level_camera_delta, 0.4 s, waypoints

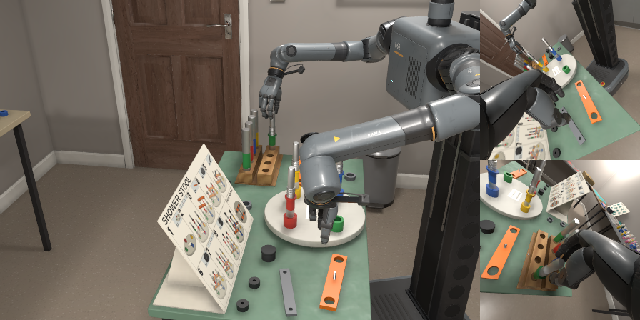R 105 718 1771, 0 100 1, -51 1 -86, 36, tips 17 20 124, 26 73 125, 6 73 125, -13 40 66. L 181 682 951, 0 100 0, -18 0 -98, 36, tips 16 -20 124, 26 -73 125, 6 -73 124, -13 -40 66. Base. Camera 916, -1 46 89, 100 3 0

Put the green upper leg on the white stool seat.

R500509500499500500498t500502500i500499500m500499500r500500500 L500500500500500500501t500500500i500499500m500500500r500500500 B500500500
